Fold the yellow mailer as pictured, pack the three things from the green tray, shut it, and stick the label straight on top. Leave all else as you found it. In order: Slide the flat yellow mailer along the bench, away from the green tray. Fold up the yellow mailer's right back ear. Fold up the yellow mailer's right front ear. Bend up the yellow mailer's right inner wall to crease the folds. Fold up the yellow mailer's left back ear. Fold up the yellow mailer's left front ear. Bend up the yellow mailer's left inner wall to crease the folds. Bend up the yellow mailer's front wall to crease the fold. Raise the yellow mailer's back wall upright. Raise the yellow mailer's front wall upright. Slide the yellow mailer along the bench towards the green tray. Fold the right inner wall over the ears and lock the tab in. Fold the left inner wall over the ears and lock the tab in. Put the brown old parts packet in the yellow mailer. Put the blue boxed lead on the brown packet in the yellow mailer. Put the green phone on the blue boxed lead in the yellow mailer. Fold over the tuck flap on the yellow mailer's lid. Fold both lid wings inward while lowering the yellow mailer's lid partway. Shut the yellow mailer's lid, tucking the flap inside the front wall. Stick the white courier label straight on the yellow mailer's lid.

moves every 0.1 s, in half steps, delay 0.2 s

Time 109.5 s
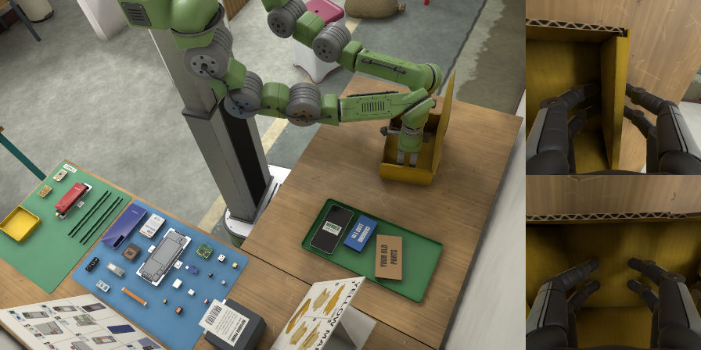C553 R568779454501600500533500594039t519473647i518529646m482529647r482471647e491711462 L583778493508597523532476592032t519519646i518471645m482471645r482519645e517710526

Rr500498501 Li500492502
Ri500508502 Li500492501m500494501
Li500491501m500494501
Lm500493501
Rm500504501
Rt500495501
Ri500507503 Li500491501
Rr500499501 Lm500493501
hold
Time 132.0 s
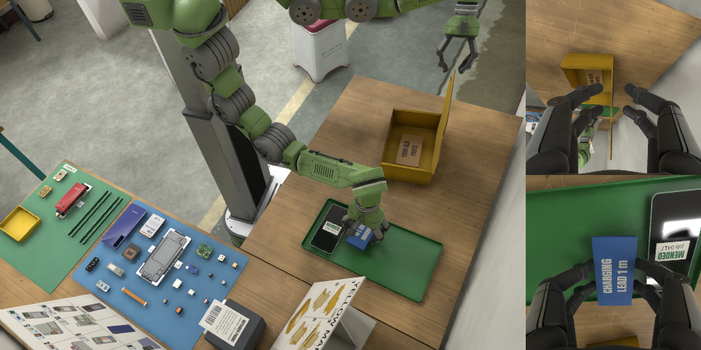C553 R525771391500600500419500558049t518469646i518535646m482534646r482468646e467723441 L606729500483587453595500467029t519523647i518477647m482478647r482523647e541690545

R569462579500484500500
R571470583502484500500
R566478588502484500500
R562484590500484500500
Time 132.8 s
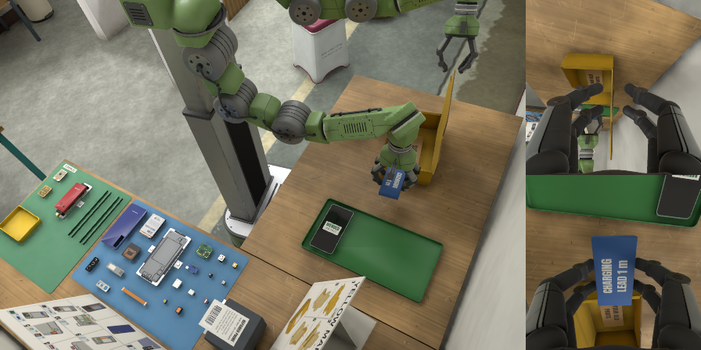C553 R551756423499600499409499540049t518469646i518535646m482534646r482468646e481713450 L605729500484587453595500467029t519523647i518477647m482478647r482523647e541690545

R544504601e534494538
R541504603e534492538
R539504605502500500500e533488540
R536502597
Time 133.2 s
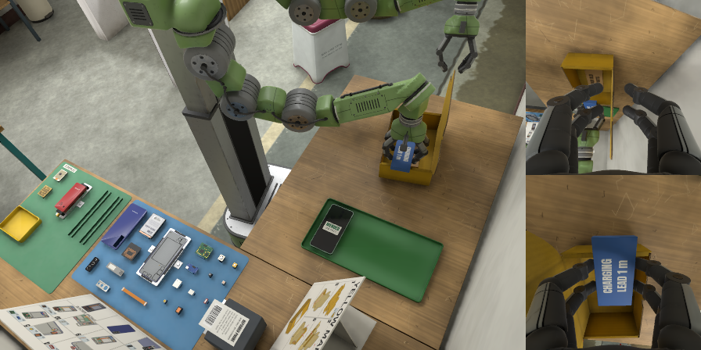C553 R562756446500600499406500535049t518469646i518535646m482534646r482468646e488711459 L605729500484587453595500467029t519523647i518477647m482478647r482523647e541691545

R520502557
R505500518
hold
hold
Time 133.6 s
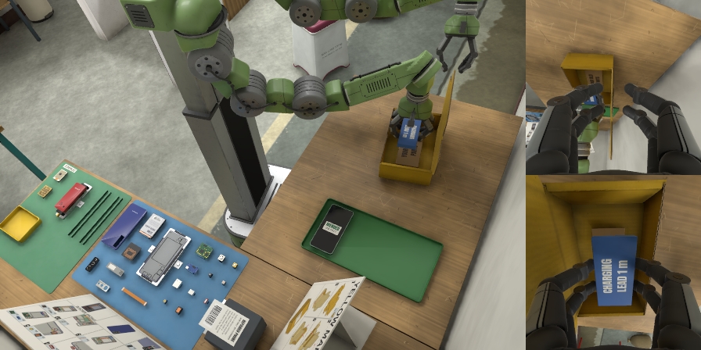C553 R570758465499600499406499535049t518469646i518535646m482534646r482468646e494708467 L606729501484586453595500467029t519523647i518477647m482478647r482523647e541691545

hold
hold
R498498498
hold
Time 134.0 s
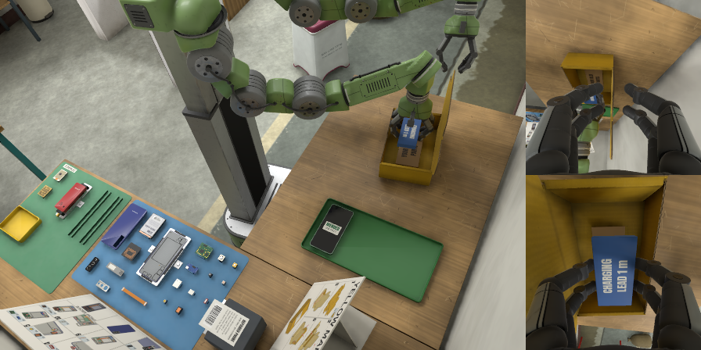C553 R570758465499600500406499535049t518469646i518535646m482534646r482468646e494709467 L605729500484587453595500467029t519523647i518477647m482478647r482523647e541691545

R496498498
hold
hold
hold
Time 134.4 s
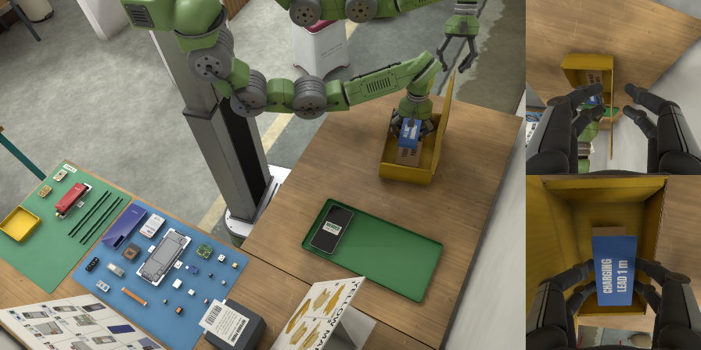C553 R570758465499600500406499535049t518469646i518535646m482534646r482468646e494709466 L606729501483586453595500467029t519523647i518477647m482478647r482523647e541691545

R502516498e504494498
R508536497
R504548496
R500552498
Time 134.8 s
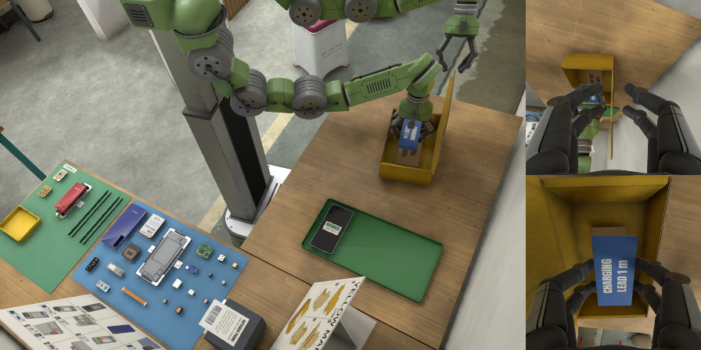C553 R571760464499600500406499535049t518469646i518535646m482534646r482468646e494708466 L605729500484586453595500467029t519523647i518477647m482478647r482523647e541691545

R496552500
R496548500
R496536500
R496522500
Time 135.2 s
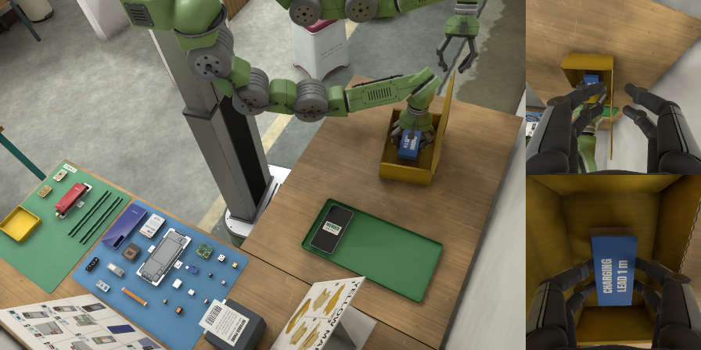C553 R571772464499600500406499535049t518469646i518535646m482534646r482468646e494711466 L606729500483586453595500467029t519523647i518477647m482478647r482523647e541691545

R496510500
hold
R496504498
hold
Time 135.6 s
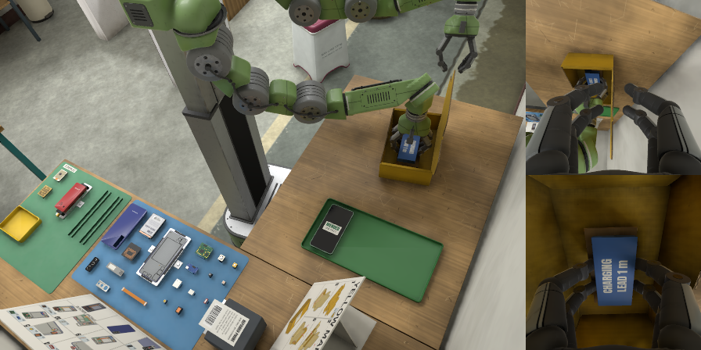C553 R571776464500600500406500535049t518469646i518535646m482534646r482468646e494713466 L605729501484586453595500467029t519523647i518477647m482478647r482523647e541691545

Rt500508498i500487498m500488498r500509499
Rt500503500i500495500m500496500r500503500
Rt500499500i500501500m500501500r500499500
Rt500499500i500501500m500501500r500499500
Rt500498500i500501500m500501500r500498500
Rt500497500i500502500m500502500r500497500
Rt500492500i500505500m500505500r500493500
Rt500485500i500511500m500511500r500485501
Rt500484500i500511500m500511500r500481501
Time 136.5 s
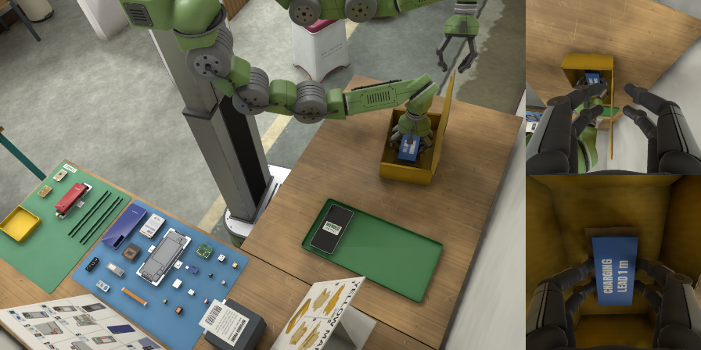C553 R572776464500600500406500535055t518467646i518538647m482538646r482467645e494713466 L605729501484586453595500467029t519523647i518477647m482478647r482523647e541691545

Rt500491500i500506500m500506500r500479501
Rt500498500m500502500r500493500
Rr500502500
R496490500
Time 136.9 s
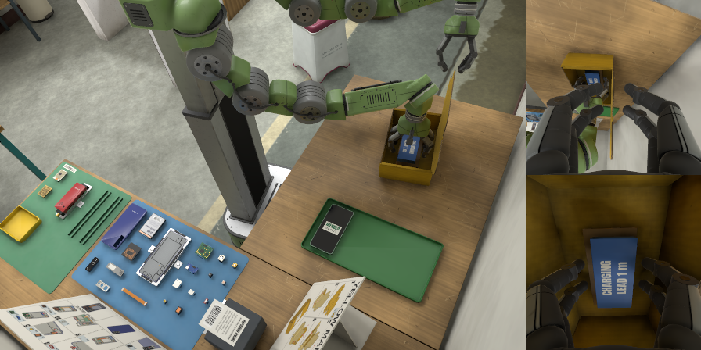C553 R571777464499600500406499535081t518451646i518548647m482548647r482447647e494713466 L606729500483586453595500467029t519523647i518477647m482478647r482523647e541691545

R496456500
R496422496r500502500
R487414477
R473426450
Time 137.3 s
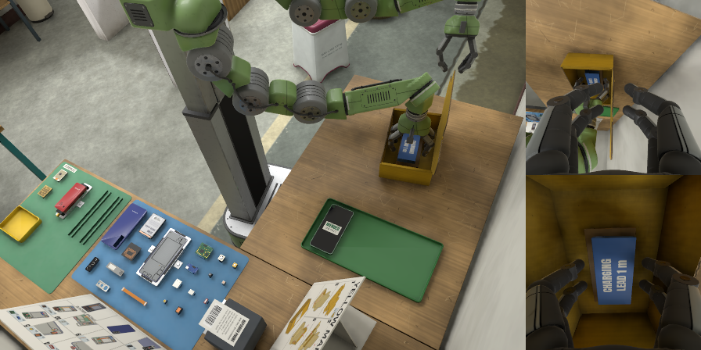C553 R571773464500600500406500535080t518452646i518548647m482548647r482451647e494712466 L606729500483586453595500467029t519523647i518477647m482478647r482523647e541691545

R457452415
R445474386
R438486376500502502500
R436488376500504500500
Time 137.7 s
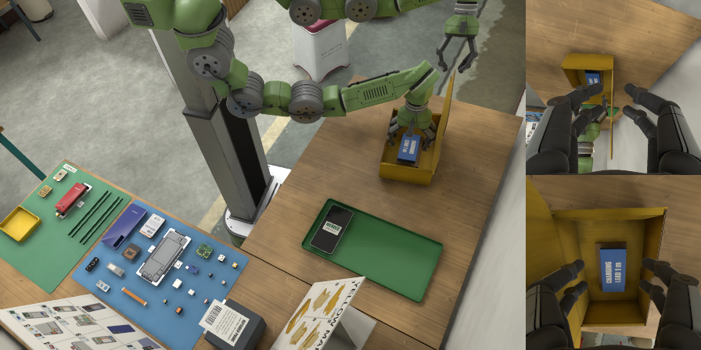C553 R567758454500600500406500535080t518452646i518548647m482548647r482452646e490709462 L606729501483586453595500467029t519523647i518477647m482478647r482523647e541691545

R432494379500506500500
R423496387500510502500
R408498404498512502500
R393502419498512502500
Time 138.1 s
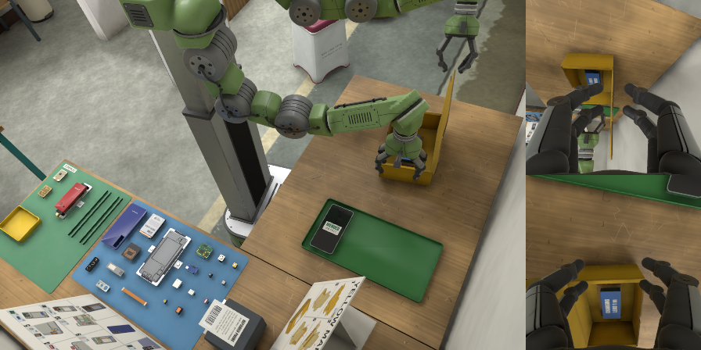C553 R553756427500600501407500537080t518452646i518548647m482548647r482452646e481712452 L605729500483586453595500467029t519523647i518477647m482478647r482523647e541691545

R380504436500512502500
R373504448500512500500
R371506454498512502500
R376516458498512502500
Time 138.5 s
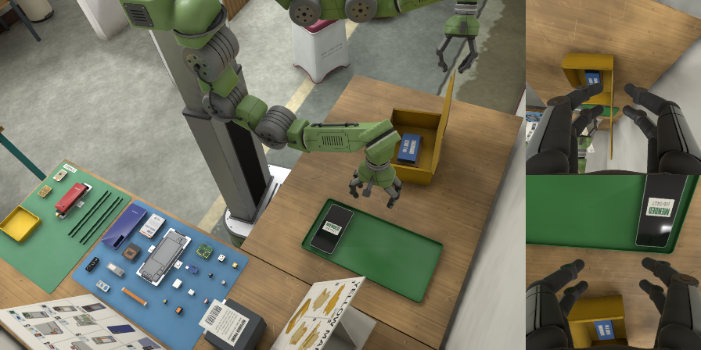C553 R530756408500600501411500546080t518452646i518548647m482548647r482452646e467715448 L605729500483586453595500467029t519523647i518477647m482478647r482523647e541691545

R406554470500508502500e447514521 Le502502498
R439586482500504502500
R470564492500502502500
hold
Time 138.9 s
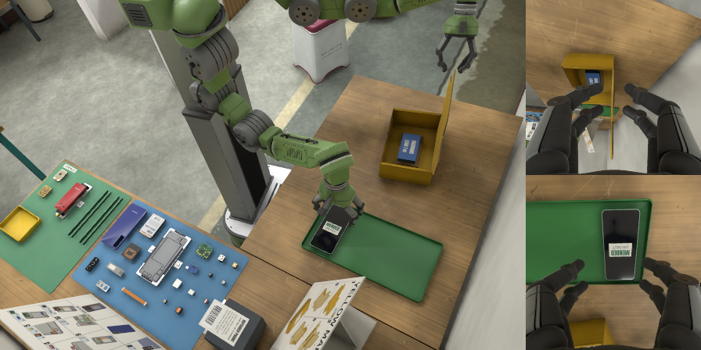C553 R505762399501600500415500553080t518452646i518548647m482548647r482452646e452719452 L605729500483587453595500467029t519523647i518477647m482478647r482523647e541691545

hold
R498498502
hold
hold
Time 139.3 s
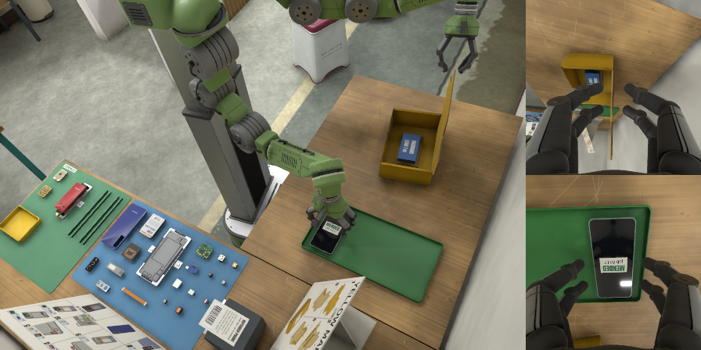C553 R502770398500600501416500553080t518452646i518548647m482548647r482452647e449722453 L606729500483587453595500467029t519523647i518477647m482478647r482523647e541691545

R498500502
R500500502
hold
hold
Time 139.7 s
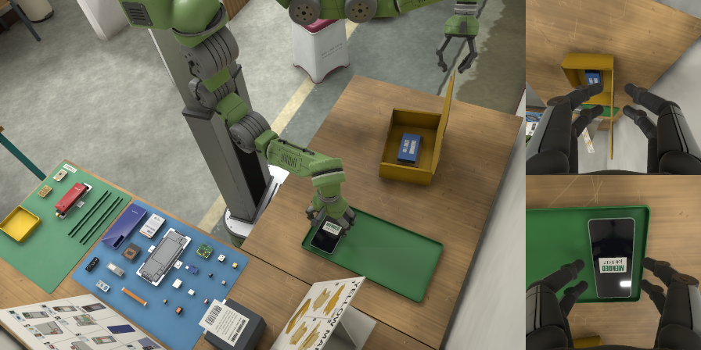C553 R501770398500600500416500553080t518452646i518548647m482548647r482452647e449723453 L605729500484587453595500467029t519523647i518477647m482478647r482523647e541691545

hold
R498516502
R498534502
R498536500
R498530500498502500500
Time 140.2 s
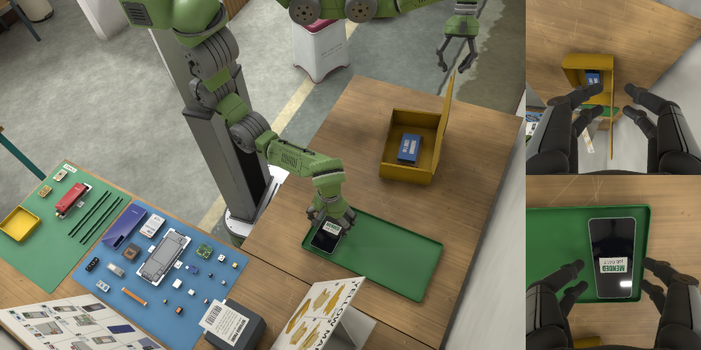C553 R502771399500600500416499553080t518452646i518548647m482548647r482452647e449723453 L605729500484587453595500467029t519523647i518477647m482478647r482523647e541691545

R500526502
R498520502
R498510502
Ri500499500
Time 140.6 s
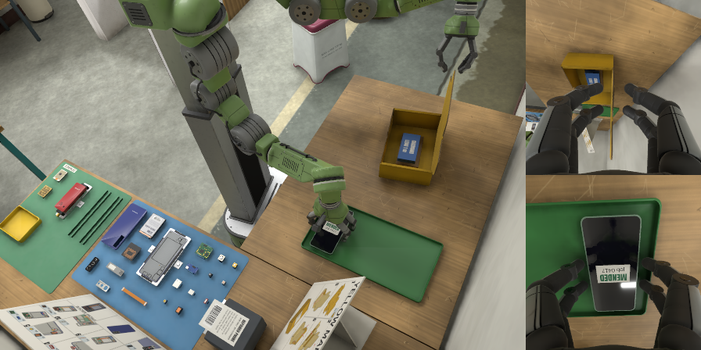C553 R502779398499600500416500554080t518452646i518548647m482548647r482452646e449726454 L605729500484587453595500467029t519523647i518477647m482478647r482523647e541691545

hold
hold
Rt500505500i500494500m500494500r500506500
R496510502t500511500i500488500m500488500r500512500
Rt500511500i500487500
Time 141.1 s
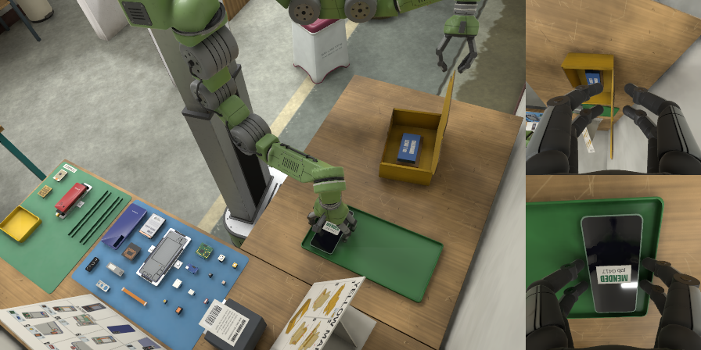C553 R502779398500600500416500554081t518452646i518549646m482548646r482453646e449726454 L605729500484587453595500467029t519523647i518477647m482478647r482523647e542691545

Rt500501500i500495500m500495500r500505500
Rt500505500i500488500m500488500r500509500
Rt500511498i500480498m500480498r500517498
Rt500514499i500478498m500477498r500520498
hold
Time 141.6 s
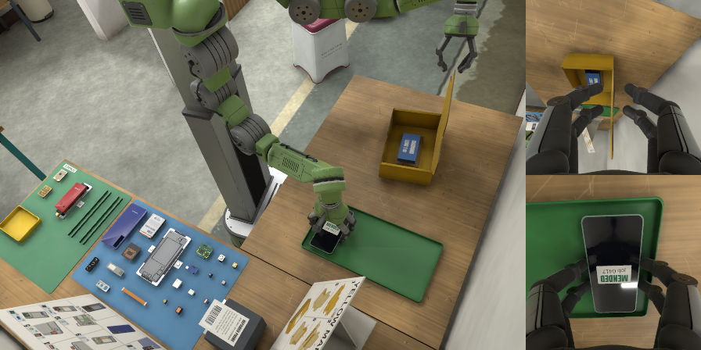C553 R502779398500600500416500554070t518458647i518544646m482544646r482458646e449726454 L605729501484586453595500467029t519523647i518477647m482478647r482523647e542691545

hold
R498484502t500513498
R500454504
R516424505500498498500
R533414512500496500500
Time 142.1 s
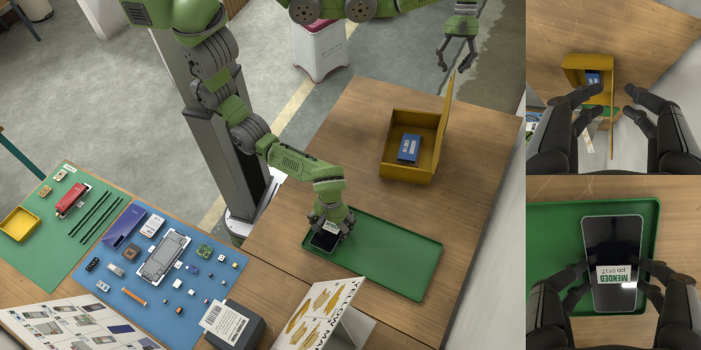C553 R502777399499600500416499554068t518458647i518543646m482543647r482458646e449726454 L605729500483587453595500467029t519523647i518477647m482478647r482523647e542691545

R569432524500492500500
R600456536500490500500
R614470541500490500500
R615476544500490500500
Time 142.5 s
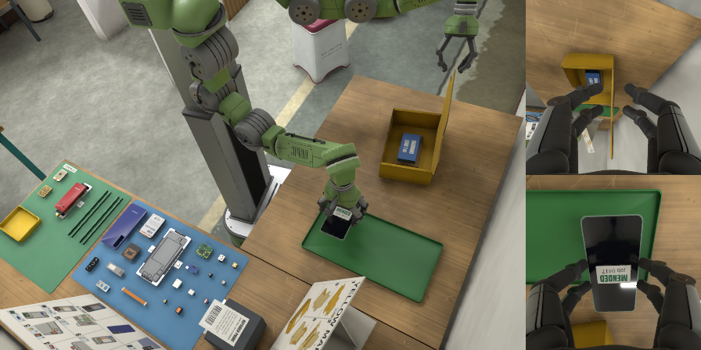C553 R513762402500600500414500551068t518458647i518543647m482543647r482458646e454718451 L605729500484587453595500467029t519523647i518477647m482478647r482523647e541691545

R613478549500488498500
R606480561500488498500
R593484578500488498500
R578490593500488498500
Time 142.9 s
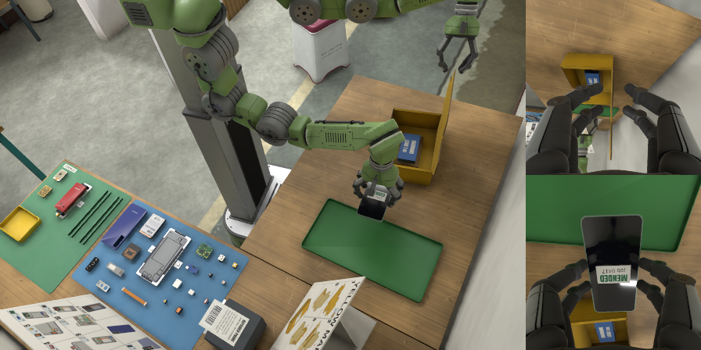C553 R539757412499600500410499543068t518458647i518543647m482543647r482458646e470712448 L606729500484587453595500467029t519523647i518477647m482478647r482523647e541691545

R565496604500490498500
R557500612500494498500
R551502615502496498500
R547504615
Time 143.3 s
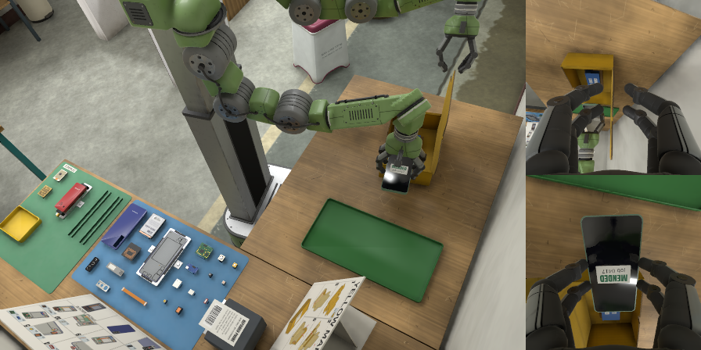C553 R556756433499600499407499536068t518458647i518543647m482543647r482458646e482707453 L605729500484587453595500467029t519523647i518477647m482478647r482523647e541691545

R547504613
R541504607
R524502566
R505500520
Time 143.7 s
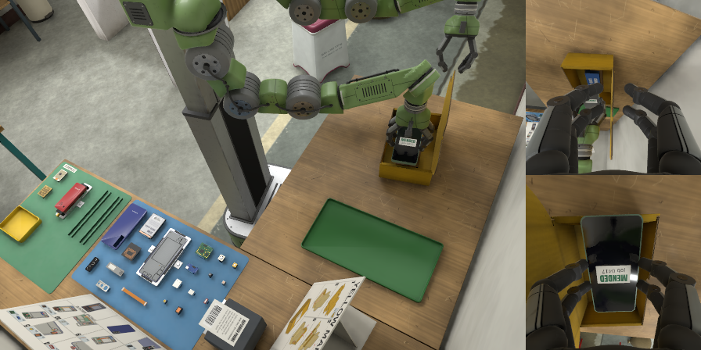C553 R568757459499600500406499535068t518458647i518543647m482543647r482458646e490704463 L605729500484587453595500467029t519523647i518477647m482478647r482523647e541691545

hold
R494496496
R496500498
R502518498
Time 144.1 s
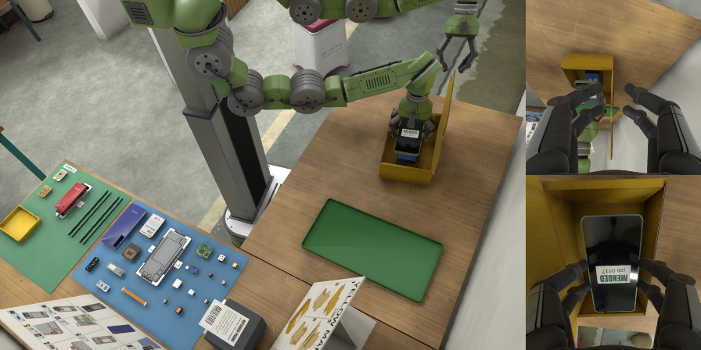C553 R570758464499600500406499535068t518458647i518543647m482543647r482458646e493703466 L606729501483586453595500467029t519523647i518477647m482478647r482523647e541691545

R508540497
R506552496e508524499
R500554498
R496542498
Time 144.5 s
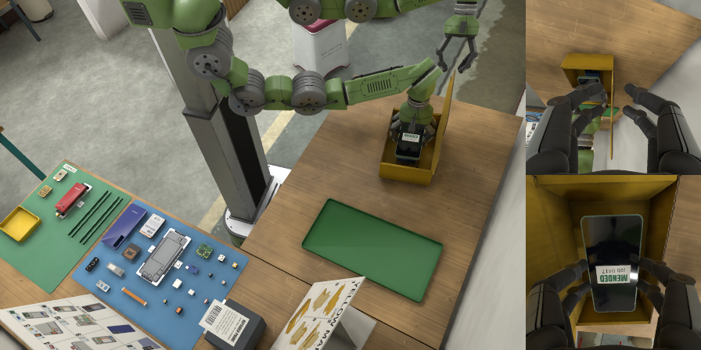C553 R571764464499600500406499535068t518458647i518542647m482543647r482458646e494704466 L605729501484587453595500467029t519523647i518477647m482478647r482523647e541691545

R496524498
R494512500
hold
hold
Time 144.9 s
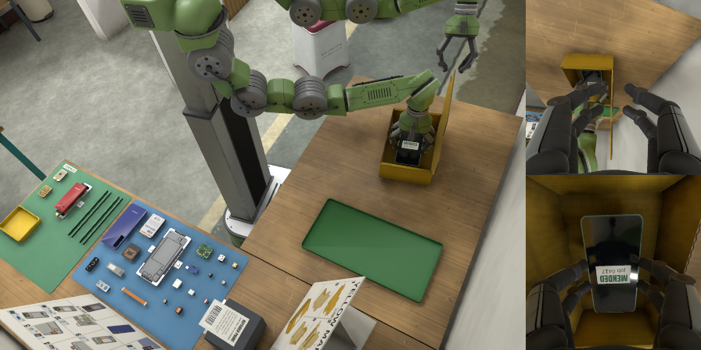C553 R572772464499600500406499535068t518458647i518543647m482543647r482458646e494708466 L605729500483587453595500467029t519523647i518477647m482478647r482523647e541692545

hold
R496504500t500510499i500485498m500485498r500515498
Rt500503500i500495500m500495500r500505500
Rt500499500i500501500m500501500r500499500
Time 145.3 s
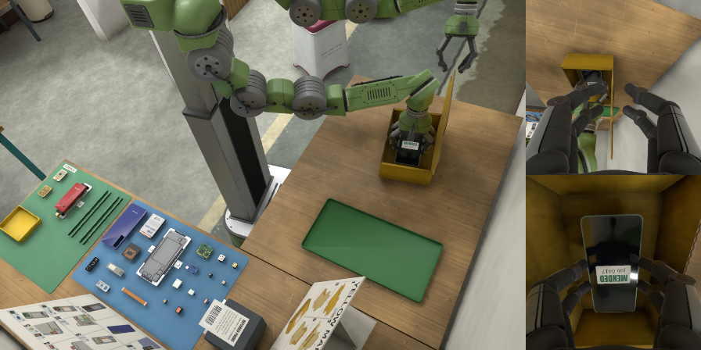C553 R571772464500600500406500535069t518458647i518543646m482543647r482458646e494709466 L605729500484586453595500467029t519523647i518477647m482478647r482523647e541692545

Rt500499500i500501500m500501500r500499500
Rt500498500i500502500m500502500r500498500
Rt500498500i500502500m500502500r500498500
Rt500495500i500504500m500504500r500495500
Rt500496500r500496500
Rt500498500
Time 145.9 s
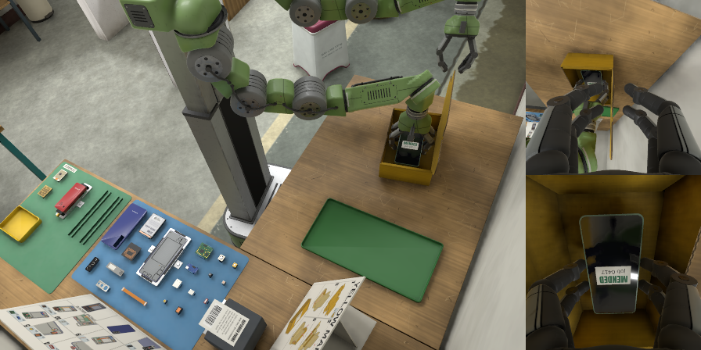C553 R571773464499600500406499535074t518455647i518545647m482545647r482455646e494709466 L606729500483586453595500467029t519523647i518477647m482478647r482523647e541692545

hold
R498492500
R498464500
R496434498502500498500
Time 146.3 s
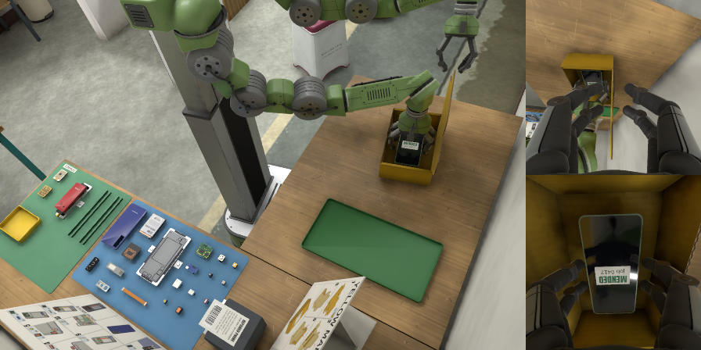C553 R571773464499600500406499535080t518451647i518548647m482548647r482452646e494709466 L605729500483586453595500467029t519523647i518477647m482478647r482523647e541692545

R485424487510502497500
R474426472520506495500
R461434455533512492500
R455444449541512491500
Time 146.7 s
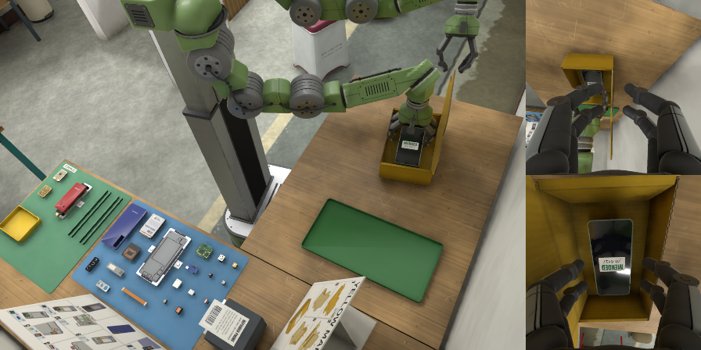C553 R570759462502600505407500536080t518452647i518548646m482548647r482452646e492706465 L606729501483586453595500467029t519523647i518477647m482478647r482523647e541692545

R470468466528508494500
R489488487
hold
hold
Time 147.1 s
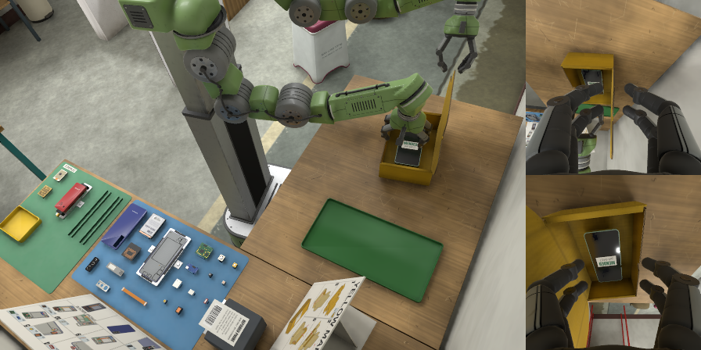C553 R563750455509596526409497542080t518451647i518548646m482548647r482452646e484704457 L605729500484587453595500467029t519523647i518477647m482478647r482523647e542692545

R498500502
hold
hold
R494500498
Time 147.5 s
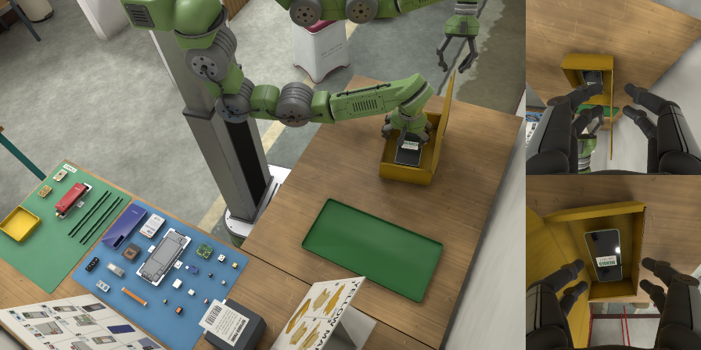C553 R564750455508596526409496542080t518451647i518548646m482548647r482452646e484704456 L606729501483586453595500467029t519523647i518477647m482478647r482523647e541692545

hold
hold
hold
R480464467524504494500t500506500i500494500m500494500r500506500 L491520487500502500500t500494500i500505500m500505500r500495500
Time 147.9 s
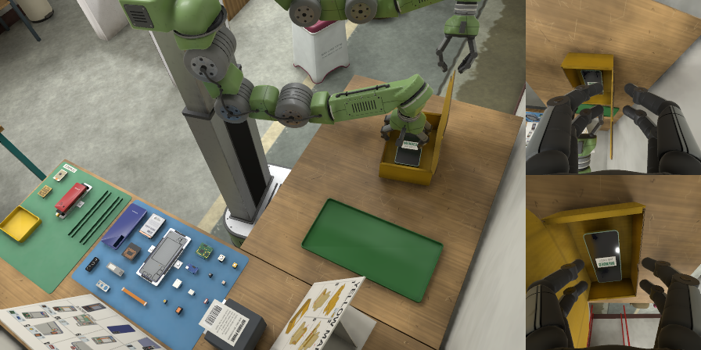C553 R563750455508596526409496542080t518451647i518548646m482548647r482451646e484704456 L605729500484587453595500467029t519523647i518477647m482478647r482523647e541692545

R466428434549506487500t500512500i500489500m500489500r500512500 L486540473
R475412420553508483500t500512500i500488500m500488500r500513500 L482542469500502498500t500494500i500505500m500506500r500495500
R495410424547508483500t500511500i500488500m500488500r500512500 L486532475t500494500i500505500m500506500r500495500
R520408433539506484500t500511500i500488500m500488500r500512500 L489532483t500494500i500505500m500506500r500495500
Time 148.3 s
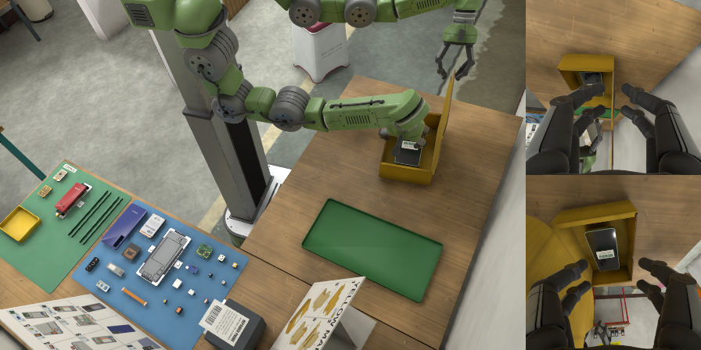C553 R560740447515587546410492544065t518460647i518541647m482541647r482459646e481701450 L604735497483586453594500466020t519517647i518481647m482481647r482519647e541695544

R540410442531506486500t500512500i500488500m500488500r500512500 L495528488t500494500i500505500m500506500r500495500
R549410447527508490500t500511500i500488500m500488500r500511500 L498516494t499494500i500505500m500506500r500495500
R547416451526512496500t500505499i500493499m500493499r500506499 Lt499494500i500505500m500506500r500495500
R534440466527526512500t500501500i500499500m500499500r500501500 Lt500495500i500506500m500506500r500495500
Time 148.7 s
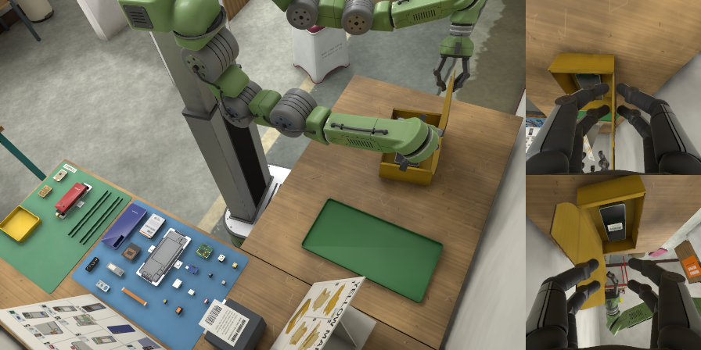C553 R566720433527569567412490546037t518474647i518527647m482527647r482473646e484689436 L602742493483587453594500466008t519510647i518487647m482488647r482513647e539699542

R519466485524536532500t500502500i500498500m500498500r500502500 L494496502t500498500i500506500m500503500r500494500
R508486499521540543500t500508498i500490497m500489497r500510497 Lt500499499i500501500m500501499r500494500
R504496506519538547500t500501500i500499500m500498500r500501500 Lt500491496i500509496m500510495r500492496
R503502508519538547500t500503499i500496499m500496499r500504499 Lt500485493i500517491m500519491r500485491
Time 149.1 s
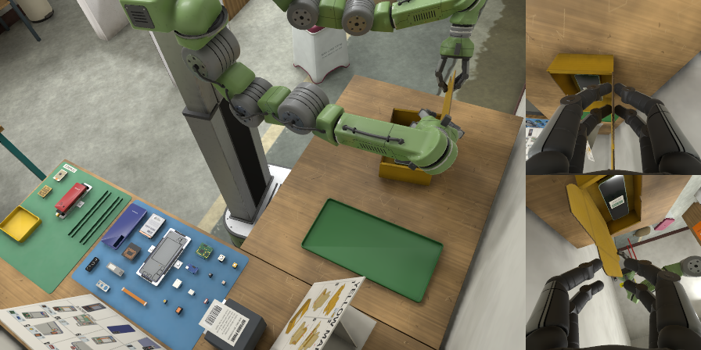C553 R573709426532559574430463561023t518480646i518520646m482520646r482480646e490676427 L602742493484587453594499466001t518507648i518491648m482492648r482508648e538700542

R504502506519538547500t500497501i500504502m500504502r500497502 Lt500482490i500524486m500525486r500479487
R504502506519538549500m500503501
R504500506519538549500 Lt500483491
R502500506519536547500i500501500 Lr500480489
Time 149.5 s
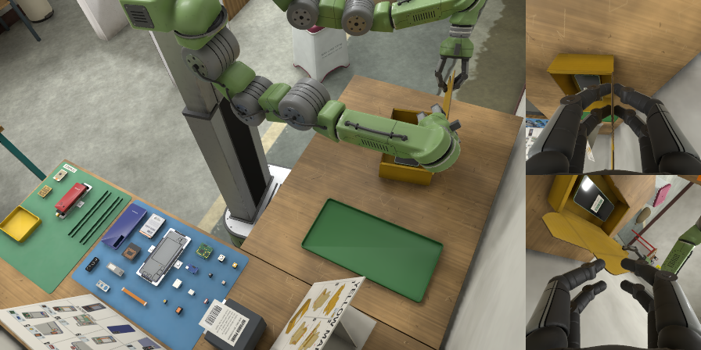C553 R574709427532560573463437568022t518481646i518519646m482519646r482481646e491675427 L602742493483587453594500466000t518505647i518492647m482493647r482507646e538700542

R502500506519536547500 Lm500523488
R502500506519538549500
R501500508519538549500
R501500508519538547500
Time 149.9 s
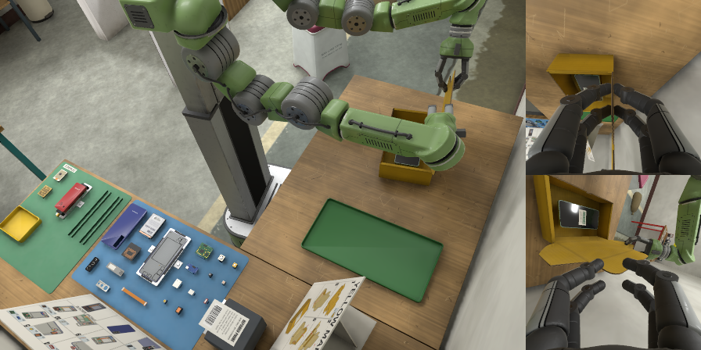C553 R576710428530561574508421561025t518480646i518521647m482521647r482480647e493674427 L602742493483587453594500466000t518505647i518492647m482493647r482507646e538700542

R504500506519538547500
R504500506519538547500
R502502506519536547500
R502502506519536549500
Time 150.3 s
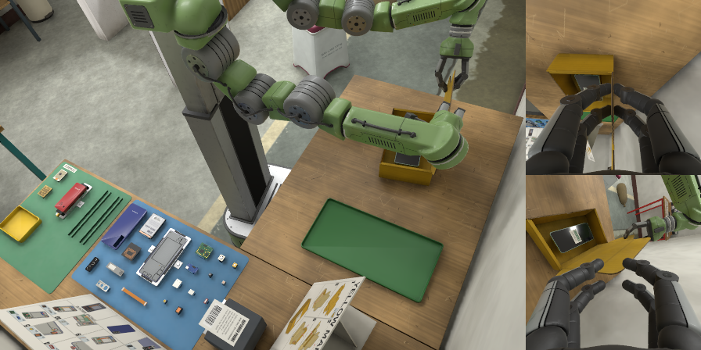C553 R577710429529561574552425540025t518480646i518521646m482521647r482480647e494674427 L602742493483587453594500466000t518505647i518492647m482493647r482507646e538700542

R502500506519538549500
R502500506519538547500
R502500506519538547500
R502500506519538547500
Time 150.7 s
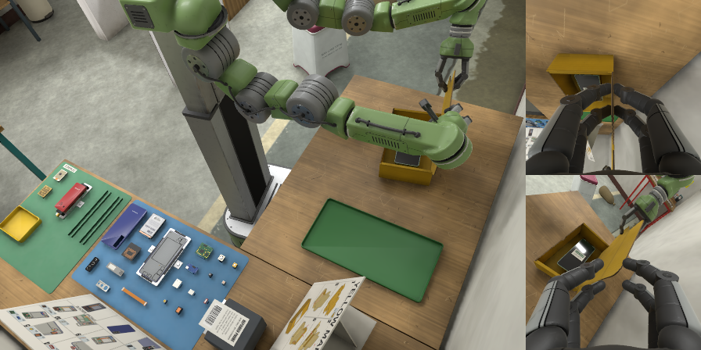C553 R578711430528560575584447511025t518480646i518521646m482521647r482480647e496673427 L602742493483587453594500466000t518505647i518492647m482493647r482507646e538700542

R501500508519538549500
R501500508519538549500
R502500506517534545500
R500500504510522527500
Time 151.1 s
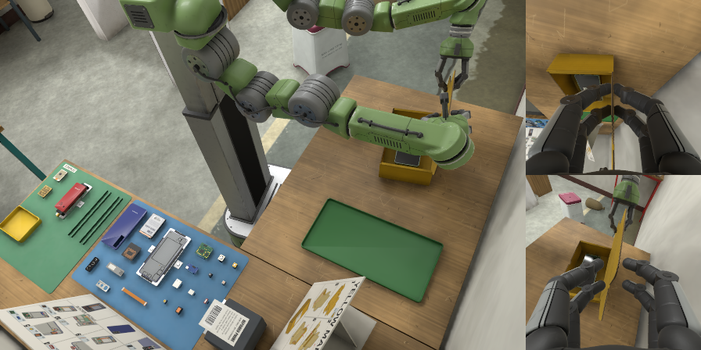C553 R580711431528559576596482479025t518480646i518521646m482521647r482480647e497673427 L602742493483587453594500466000t518505647i518492647m482493647r482507646e538700542

R496500504503508508500
R496498502
R496498502
hold
